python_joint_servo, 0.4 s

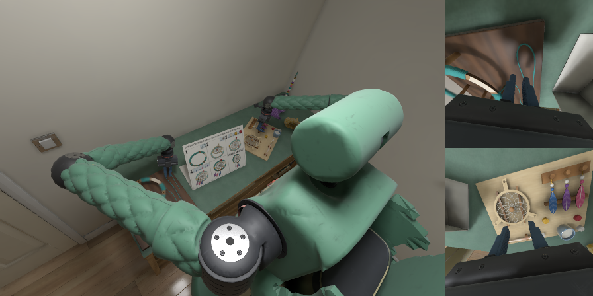R joints 74 80 -102 103 80 -64 2, 621 -611 170, 0 1 -100, 40 -92 -1, 41. L joints 78 27 -116 92 92 -79 46, 656 103 73, -36 21 -91, -36 -93 -8, 15. Torso joints 921. Base. Camera 62 371 1130, 43 -49 -76, -61 -78 16
right.servo_j([1.293, 1.398, -1.772, 1.803, 1.402, -1.115, 0.039])
right.gripper.move(0.041)
left.servo_j([1.356, 0.468, -2.021, 1.608, 1.601, -1.375, 0.799])
left.gripper.move(0.015)
torso.move(0.921)
base.move(0.000, 0.000, 0.000)

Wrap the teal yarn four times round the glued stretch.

right.servo_j([1.293, 1.397, -1.773, 1.801, 1.402, -1.115, 0.037])
left.servo_j([1.342, 0.568, -1.997, 1.763, 1.417, -1.177, 1.077])
